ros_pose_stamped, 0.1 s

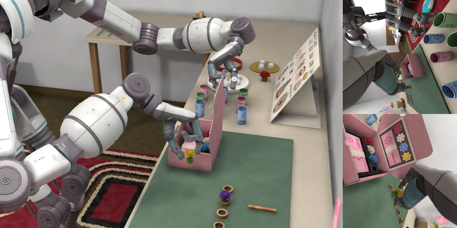R 634 -154 139, 36 -39 -84, 84 53 12, 18, tips 22 31 153, 23 84 155, 9 55 90. L 687 230 181, 35 -74 -58, 91 42 0, 17, tips 22 -32 153, 23 -84 155, 9 -54 93. Base. Camera 872 -1222 900, -23 84 -50, 97 25 -2
right_pose: {position: {x: 0.6341, y: -0.1539, z: 0.1391}, orientation: {x: 0.479, y: 0.832, z: -0.083, w: 0.267}}
right_gripper: {position: 0.0180}
right_thumb: {thumb_x: 0.0217, thumb_y: 0.0309, thumb_z: 0.1532}
right_index: {index_x: 0.0226, index_y: 0.0840, index_z: 0.1546}
right_middle: {middle_x: 0.0089, middle_y: 0.0546, middle_z: 0.0897}
left_pose: {position: {x: 0.6866, y: 0.2298, z: 0.1808}, orientation: {x: 0.477, y: 0.749, z: -0.245, w: 0.389}}
left_gripper: {position: 0.0165}
left_thumb: {thumb_x: 0.0217, thumb_y: -0.0323, thumb_z: 0.1530}
left_index: {index_x: 0.0229, index_y: -0.0840, index_z: 0.1546}
left_middle: {middle_x: 0.0088, middle_y: -0.0545, middle_z: 0.0929}
base: {forward: 0.0000, left: 0.0000, turn_left: 0.000}

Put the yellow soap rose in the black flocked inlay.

right_pose: {position: {x: 0.6289, y: -0.1001, z: 0.1433}, orientation: {x: 0.428, y: 0.860, z: -0.066, w: 0.271}}
right_gripper: {position: 0.0154}
right_thumb: {thumb_x: 0.0212, thumb_y: 0.0331, thumb_z: 0.1530}
right_index: {index_x: 0.0225, index_y: 0.0827, index_z: 0.1547}
right_middle: {middle_x: 0.0088, middle_y: 0.0546, middle_z: 0.0896}
left_pose: {position: {x: 0.6868, y: 0.2299, z: 0.1808}, orientation: {x: 0.477, y: 0.749, z: -0.245, w: 0.389}}
left_gripper: {position: 0.0164}
left_thumb: {thumb_x: 0.0219, thumb_y: -0.0326, thumb_z: 0.1532}
left_index: {index_x: 0.0228, index_y: -0.0842, index_z: 0.1546}
left_middle: {middle_x: 0.0083, middle_y: -0.0544, middle_z: 0.0930}
base: {forward: 0.0002, left: 0.0000, turn_left: 0.000}
